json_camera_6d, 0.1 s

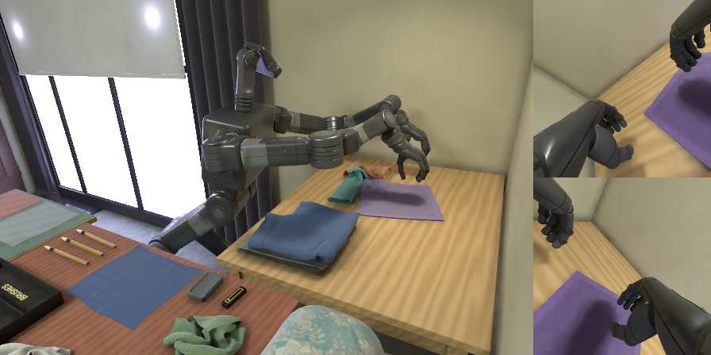R 502 -4 1274, 8 92 39, 96 4 -29, 32, tips 15 23 124, 21 70 125, 4 70 125, -12 71 121, -28 73 109. L 576 -81 1434, 8 92 39, -86 -13 49, 32, tips 15 -24 124, 21 -70 125, 4 -70 126, -12 -71 122, -27 -73 109. Base. Camera 1413, -7 -92 -40
{"right": {"position": [0.502, -0.004, 1.274], "rotation": [0.278, -0.396, 0.875, 0.957, 0.039, -0.287], "gripper": 0.032, "thumb": [0.015, 0.023, 0.124], "index": [0.021, 0.070, 0.125], "middle": [0.004, 0.070, 0.125], "ring": [-0.012, 0.071, 0.121], "little": [-0.028, 0.073, 0.109]}, "left": {"position": [0.576, -0.081, 1.434], "rotation": [-0.502, 0.373, -0.780, -0.861, -0.128, 0.492], "gripper": 0.032, "thumb": [0.015, -0.024, 0.124], "index": [0.021, -0.070, 0.125], "middle": [0.004, -0.070, 0.126], "ring": [-0.012, -0.071, 0.122], "little": [-0.027, -0.073, 0.109]}, "base": [0.000, 0.000, 0.000]}

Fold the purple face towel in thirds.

{"right": {"position": [0.518, 0.020, 1.247], "rotation": [0.262, -0.397, 0.880, 0.963, 0.042, -0.268], "gripper": 0.032, "thumb": [0.015, 0.024, 0.124], "index": [0.021, 0.070, 0.125], "middle": [0.004, 0.070, 0.125], "ring": [-0.012, 0.071, 0.121], "little": [-0.028, 0.073, 0.109]}, "left": {"position": [0.585, -0.060, 1.419], "rotation": [-0.434, 0.382, -0.816, -0.898, -0.108, 0.427], "gripper": 0.032, "thumb": [0.015, -0.024, 0.124], "index": [0.021, -0.071, 0.125], "middle": [0.004, -0.071, 0.126], "ring": [-0.012, -0.071, 0.122], "little": [-0.027, -0.073, 0.109]}, "base": [0.000, 0.000, 0.000]}
